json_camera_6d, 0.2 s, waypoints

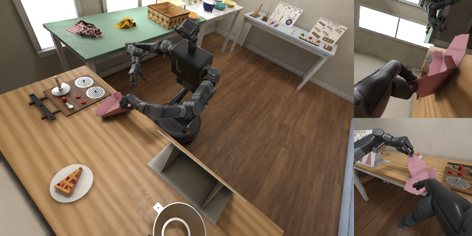R -256 -240 1213, 31 88 36, -46 48 -75, 96, tips 21 -9 124, 24 106 124, 7 107 125, -10 40 70, -22 39 62. L -299 -65 962, -84 33 42, 32 94 -10, 0, tips 15 -40 123, 24 -50 126, 5 -50 124, -10 -43 56, -22 -42 50. Base. Camera 1676, 18 -64 -75
{"right": {"position": [-0.256, -0.240, 1.213], "rotation": [0.832, -0.069, -0.550, -0.457, 0.475, -0.752], "gripper": 0.096, "thumb": [0.021, -0.009, 0.124], "index": [0.024, 0.106, 0.124], "middle": [0.007, 0.107, 0.125], "ring": [-0.010, 0.040, 0.070], "little": [-0.022, 0.039, 0.062]}, "left": {"position": [-0.299, -0.065, 0.962], "rotation": [0.428, -0.052, 0.902, 0.322, 0.942, -0.098], "gripper": 0.000, "thumb": [0.015, -0.040, 0.123], "index": [0.024, -0.050, 0.126], "middle": [0.005, -0.050, 0.124], "ring": [-0.010, -0.043, 0.056], "little": [-0.022, -0.042, 0.050]}, "base": [0.000, 0.000, 0.000]}

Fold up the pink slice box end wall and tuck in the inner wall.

{"right": {"position": [-0.257, -0.236, 1.213], "rotation": [0.838, -0.068, -0.541, -0.457, 0.453, -0.765], "gripper": 0.094, "thumb": [0.015, -0.003, 0.124], "index": [0.024, 0.101, 0.125], "middle": [0.007, 0.101, 0.125], "ring": [-0.010, 0.040, 0.066], "little": [-0.020, 0.039, 0.060]}, "left": {"position": [-0.299, -0.064, 0.963], "rotation": [0.428, -0.050, 0.902, 0.322, 0.941, -0.100], "gripper": 0.000, "thumb": [0.020, -0.078, 0.101], "index": [0.015, -0.023, 0.109], "middle": [0.005, -0.037, 0.117], "ring": [-0.010, -0.043, 0.055], "little": [-0.022, -0.042, 0.051]}, "base": [0.000, 0.000, 0.000]}
